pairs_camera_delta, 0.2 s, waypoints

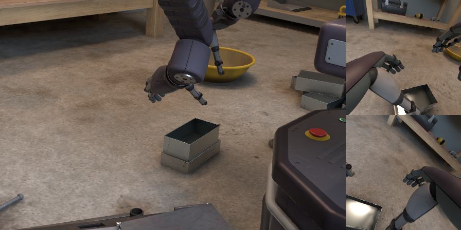R 81 -139 1361, -7 92 38, -74 -30 60, 114, tips 15 -24 137, 21 109 141, 4 109 141, -13 110 136, -28 111 118. L 25 -51 1244, 34 45 83, 83 27 -48, 104, tips 15 17 140, 21 -102 141, 4 -102 141, -13 -102 136, -28 -105 121. Camera 636, 7 -92 -38

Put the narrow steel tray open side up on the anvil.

done
